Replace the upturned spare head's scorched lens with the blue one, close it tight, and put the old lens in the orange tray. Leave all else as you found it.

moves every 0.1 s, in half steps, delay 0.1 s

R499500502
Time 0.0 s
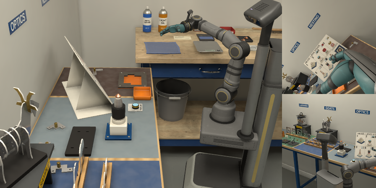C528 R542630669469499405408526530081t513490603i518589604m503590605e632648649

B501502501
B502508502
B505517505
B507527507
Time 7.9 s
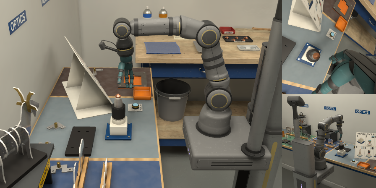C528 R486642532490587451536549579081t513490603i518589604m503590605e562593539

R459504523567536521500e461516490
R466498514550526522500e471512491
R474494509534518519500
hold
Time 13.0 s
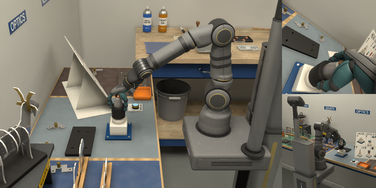C528 R480671537501600500407501538050t511508604i519571605m503571605e575590537

R501500504499414502500
R500500506499416502500t504536490m501485496
R500500506499418502500
R500500506498406499500
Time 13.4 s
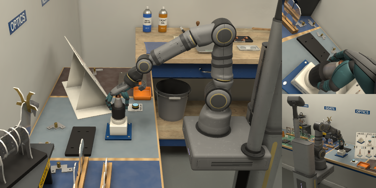C528 R481671537501600501401501488050t512508604i519571605m503571605e577590538

R499500504498386499500
R499500504498366499500
R497500503496352501500
R497500503496344501500
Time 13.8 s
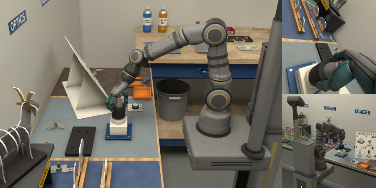C528 R481671537501600502427502432050t512509604i519571605m503571605e567592541

R497500503496340501500
R497500503496340499500
R499500502498340499500
R499500502499340497500
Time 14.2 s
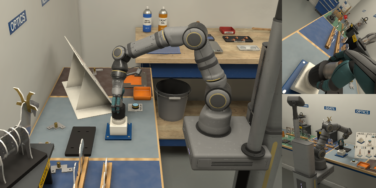C528 R481671537499600501490501400050t512508604i519571605m503571605e554596545

R499500502499340497500
R497500501499352497500t501521497i499485498m501492499
R497500501499380497500t500502500i500499500m500499500
R497500501499416497500t500499500i500501500m500501500
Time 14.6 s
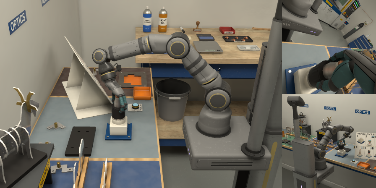C528 R481671537499600500571501429051t513507604i519571605m503571605e536609546

R497500501501452498500t500499500i500502500m500502500
R499500502501476498500t499499500i500502500m500502500
Rt500498500i500502500m500502500
Rt500492499i499507500m500508500
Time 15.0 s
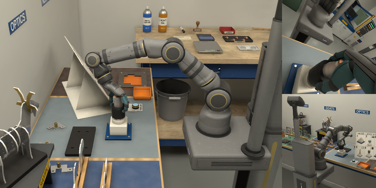C528 R480671538500600500584500446056t513505604i519574605m503573605e534611545

Rt500490499i499510500m500512500
Rt500493500i499506500m500508500
Rt500498500m500502500
R500498500500532500500i500499500
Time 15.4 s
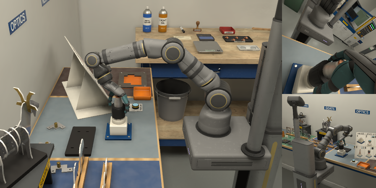C528 R480671538500600500584500446074t513496604i518582605m503583605e533611545

R500500500500580500500
R500498500500626500500
R500498500500654500500
R500498500500666500500
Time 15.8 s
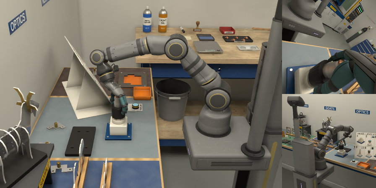C528 R480671537500600501548501412072t513497604i518581605m503582605e540605547

R499498502498670499500
R499498502497672501500
R501498504497672501500
R501498504499670502500
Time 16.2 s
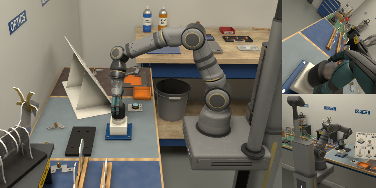C528 R480671537500600501473501404072t513497604i518581605m503582605e553597546

R501500503500662500500
R501500503500650500500
R499500502499628502500
R497498501499608504500
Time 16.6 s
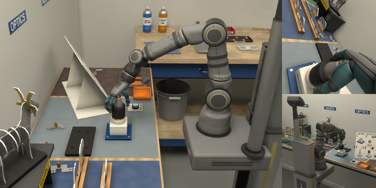C528 R481671538502600501407503463072t513497604i518581605m503582605e573590540

R496496499499596504500
R496496499499590504500
R496496499499590504500
R496496501501590504500
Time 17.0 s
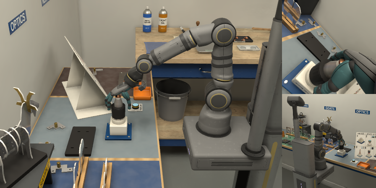C528 R481671537502600500401502511072t513497604i518581605m503582605e577590538

R495496503501590504500
R495496503501604503500
R494496504501628503500
R495496503501650503500
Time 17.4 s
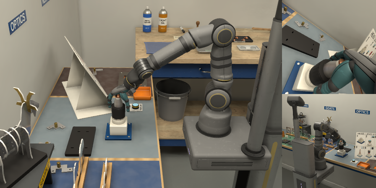C528 R481671537502600499414502551072t513497604i518581605m503582605e575590537

R495496503503664503500
R497498503503670503500e363546502
R499500502504672501500
R501500503504674499500
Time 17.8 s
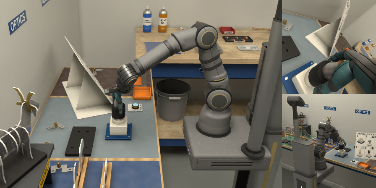C528 R480671537500600498491502600072t513497604i518581605m503582605e554596538

R502500501503674499500
R504500501503656497500t500508500i500493500m500494500
R502500501503622499500t500514500i500488500m500488500
R502498501503556499500t500514500i500487500m500487500
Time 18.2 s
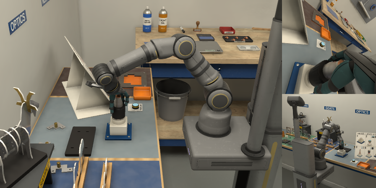C528 R480671537500600500568501573060t513503604i518575605m503577605e538606537

R501498503500472500500t500512500i500489500m500488500
R501498503500400500500t501504500i499497500m500501500e553456504
R500498500500356500500t501511500i499494500m501500500
R500498500500336500500t501518499i499490500m501498500
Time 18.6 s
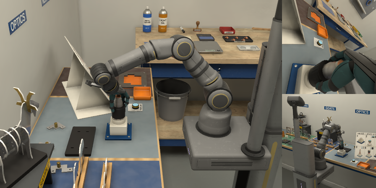C528 R480671538499600500555501584053t513506604i518572605m503572605e539605537

R500498500502330501500t501519498m501496499
R499498502502328501500i500488499m500495499
R501498503503328499500t501518498i500487499
R501498503503336499500
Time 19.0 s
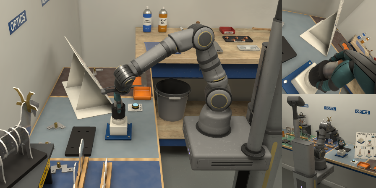C528 R480671537500600499460501592051t513508604i517572605m503572605e562593538

R502498501502352501500i500488499
R502500501500368500500
R500498500499382502500
R499498502499396502500
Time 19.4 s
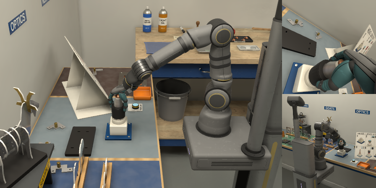C528 R481671537502600500412502547051t514509605i517573605m503573605e574590537

R497498503499406504500t499516498i500485499m500494499
R497498503499412504500
R497498503499410502500
R496498501499404502500
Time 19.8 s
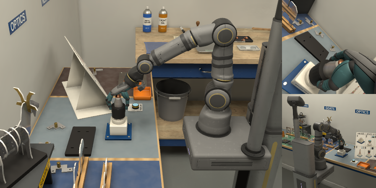C528 R481671537501600501400501493051t513509604i518573605m503573605e577590538

R496498501497396501500
R496498501496382501500
R496498501496364501500
R496498499496346501500
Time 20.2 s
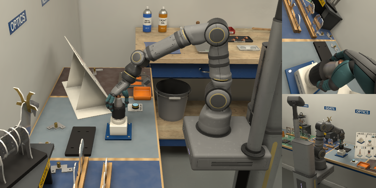C528 R481671538501600502415502447051t513509604i518573605m503573605e572591540

R496498499496334501500
R496498499496328501500
R498498499496328499500
R498498499496328499500t501518498i500488499m501495500
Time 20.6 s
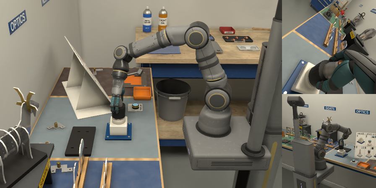C528 R481671538500600501494501400051t512508604i518572605m503572605e551598547

R500498500499328497500
R500498500499342497500t500510499i500493500m500498500
R500498500499372497500t500501500i500499500m499500500
R500498500499412497500t500499500i500501500m499501500
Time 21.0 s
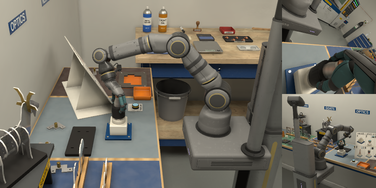C528 R480671538499600501570501429052t512507604i518572605m503572605e537609547

R500498500499450497500t500499500i500502500m500502500
Rt500499500i500502500m500503500
Rt500498500i500503500m500503500
Rt500492500i500507500m500508500
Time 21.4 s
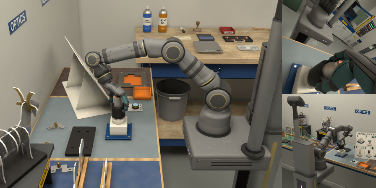C528 R481670537500600500584500446057t513505604i518574605m503575605e534611546

Rt500492500
Rt500494500m501505500
R499500502500502500500t500498500
R499500502500536500500
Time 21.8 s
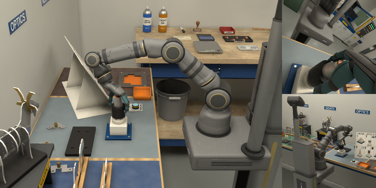C528 R481670537500600500584500446071t512497604i518580605m503581605e534611546

R499500502500584500500
R500500500500628500500
R500498500500656500500
R500498500500668500500
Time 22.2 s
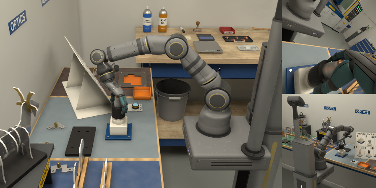C528 R480671537500600500547500412071t512497604i518581605m504581605e541605548

R499496502500672500500
R499498502499672502500
R501498504499672502500
R501500504499668502500
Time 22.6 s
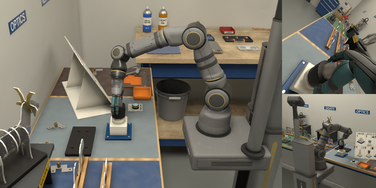C528 R480670537500600501471501404071t512497604i518581605m504581605e553597546

R503500505497662501500
R501500504497648501500
R499500502499626502500
R497498501499606502500
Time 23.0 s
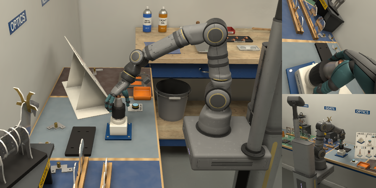C528 R481671538502600501406502465071t512497604i518581605m504581605e574590540

R496496499499594504500
R496496499499588504500
R496496499499588504500
R496496499501590503500
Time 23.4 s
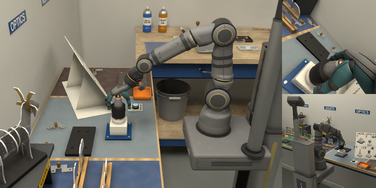C528 R481671537502600500401502511071t512497604i518581605m504581605e577590537

R495496503501592503500
R494496504501608503500
R494496504501630504500
R495496503503652505500
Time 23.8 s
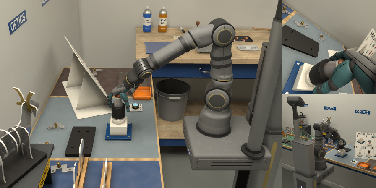C528 R481671537502600499420502560071t512497604i518581605m504581605e573591537

R495496503503666503500
R495498503503672503500
R499500502504674501500
R501500503504674499500
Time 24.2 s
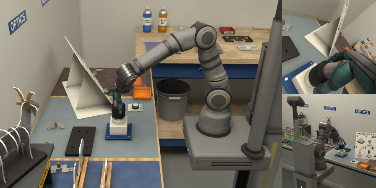C528 R480670537499600498494502600071t512497604i518581605m504581605e554596538

R504500501503672497500i500499500m500499500
R504500501503650497500t500506500i500494500m500494500
R502500501503618499500t500512500i500488500m500488500
R502498501503548499500t500512500i500488500m500488500
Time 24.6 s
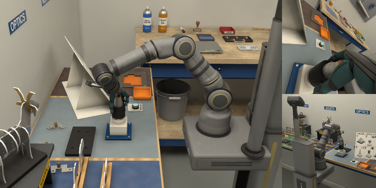C528 R480671537500600500569500572060t513502605i518575605m504576605e538606537

R500498500500464500500t500511500i500489500m500488500
R500498500500394500500t501500500i499499500m499500500
R500498500500352500500t500507500i499496500m500499500
R498498499500334500500t500514499i499492499m500497499
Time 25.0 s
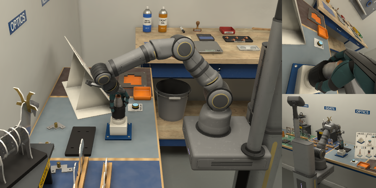C528 R480671538499600500545501589053t513506605i518572605m503572606e543602536

R500498500501328498500t500517499i500489499m501495499
R500498500503326499500t500516499
R502498501502326501500t500517498i500488499m501493499
R502498501502338501500
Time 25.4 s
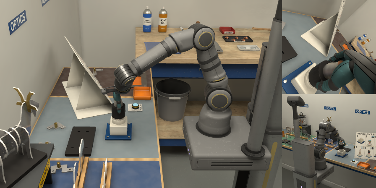C528 R480671537500600499458501591051t513507605i518571605m503571605e562593537

R502498501502354501500
R502498501502370501500
R502498501499384502500
R501498503499396502500
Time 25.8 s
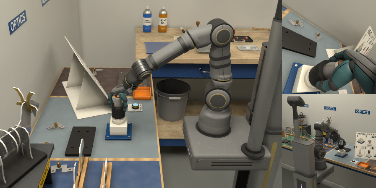C528 R481671537502600500408502539051t513508604i518572605m504572605e576590537

R499498502499406502500
R499498504499412502500
R499498504499410502500
R497498503497404501500
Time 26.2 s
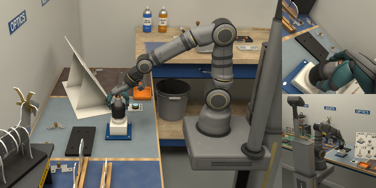C528 R481671537501600501400501497051t513508604i518572605m504572605e577590538

R497498501497396501500
R497498501497382501500t498515499i499486499
R497498501497362501500
R496498501496344501500
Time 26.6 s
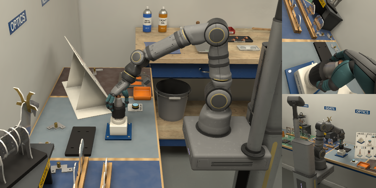C528 R481671537501600502416502446051t513508605i518572605m504572605e572591540

R496498501496332501500
R497498501496328499500
R497498501496326499500
R497498501497326497500
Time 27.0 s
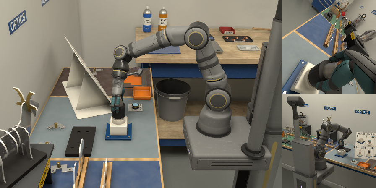C528 R481670537499600502485502401051t513507605i518570605m504571605e555596544

R497498501497328497500
R497498501499346497500t499509500i500494500m500497500
R497498501499376497500t499500500i500499500m499500500
R497498501499416496500t500499500i500501500m500501500
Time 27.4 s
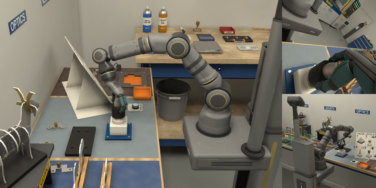C528 R481670537499600500566501424052t513506605i519571605m504571605e539606546

R497498501501452496500t500498500i500501500m500502500
Rt500498500i500502500m501502500
Rt500497500i500502500m500503500
Rt500493500i499509500m500508500
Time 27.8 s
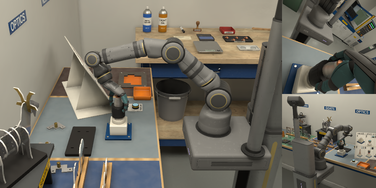C528 R480670538500600501584500446058t513504605i519574605m504574605e533611545

hold
Ri499505500
R500500500498504499500
R502500501498538499500
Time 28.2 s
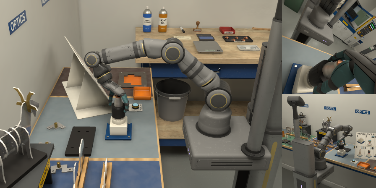C528 R480670537500600501584500446071t513497605i518581605m504581605e533611545

R502500501499584502500
R502500501499626502500
R500498500500650500500
R499498502498660499500
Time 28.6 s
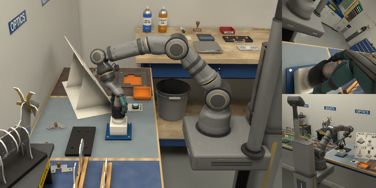C528 R481670537499600501547501412071t513497605i517581605m504581605e541605547

R499498502498664499500
R499498502498664499500
R501498503498664499500
R501498503498664499500
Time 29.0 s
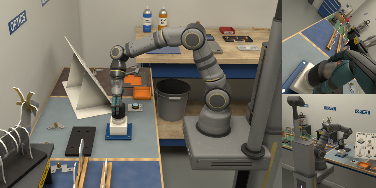C528 R480670537500600501465501407071t513497605i517581605m504581605e557595545

R501500504500662500500
R501500503499646502500
R499498502499624502500
R497498501499606504500
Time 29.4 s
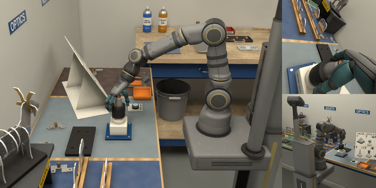C528 R481671537502600500409502459071t513497605i517581605m504581605e573591540

R497498501499594502500
R496498499499590502500
R496496499499588502500
R496496499501586504500
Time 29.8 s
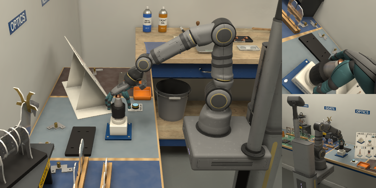C528 R481671537502600500400502501071t513497605i517581605m504581605e577590538

R496496501501594503500
R495496503501610503500
R494496504501630503500
R494496504503648505500
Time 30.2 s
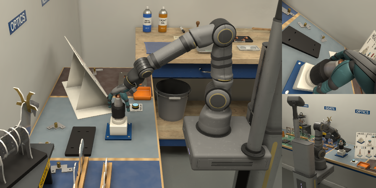C528 R481671537503600499412503548071t513497605i517581605m504581605e576590537

R494496504504658506500
R495496503503662503500
R497498501504664501500
R501500503503664499500
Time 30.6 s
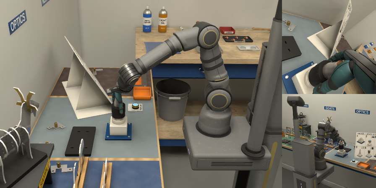C528 R480670537500600498484502599071t513497605i517581605m504581605e556595537

R502500501503658499500t500502500i500497500m500497500
R504500501503630499500t500508500i500492500m500491500
R502500501503598499500t500510500i500489500m500488500
R502500501503558499500t500510500i500489500m500488500
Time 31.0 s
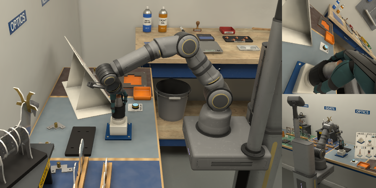C528 R480670537499600500555501584058t513504605i517574606m504573606e541604536

R501500503501530498500t500509500i500489500m500493500
Rt500501500i500499500m500499500
Rt500507500i500496500m500498499
Rt500514499i500492499m500496498
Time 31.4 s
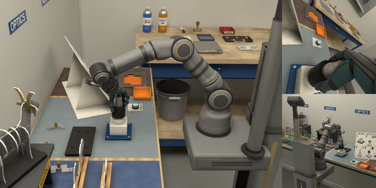C528 R481670538500600500565500576054t513505605i518572606m504571606e539606536

Rt501516499i499490500m500494499
R500500500500490500500t501516498i499489499m500493499
R500498500500450500500t501517498e527478507
R500498500500404500500m500493499
R500498500499366502500t499516499
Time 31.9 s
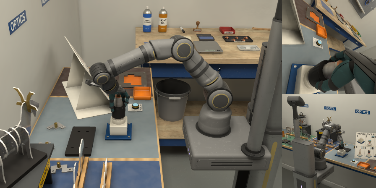C528 R480670537500600500557500582051t514507605i518571605m503571605e542603537

R500498500500348500500
R500498500500342500500
R500498500502340501500
R500498500502340501500
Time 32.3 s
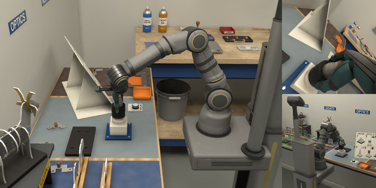C528 R480670538500600499484501599052t513506605i517571605m503571605e559594537

R503498499502342501500
R503500499500358500500
R503500499500374500500
R502500501499390502500
